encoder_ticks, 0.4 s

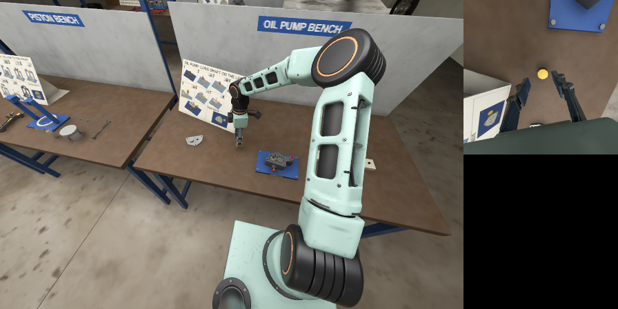R joints 2 50 42 92 -39 53 -56, 516 235 63, -1 0 -100, -94 -33 1, 56. Torso joints 396. Base. Camera -9 151 672, 56 13 -82, 22 -98 0
2075,2619,2521,3097,1602,2657,1412,56,396,0,0,2048

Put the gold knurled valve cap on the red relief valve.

2077,2623,2516,3106,1597,2645,1415,42,396,0,0,2048
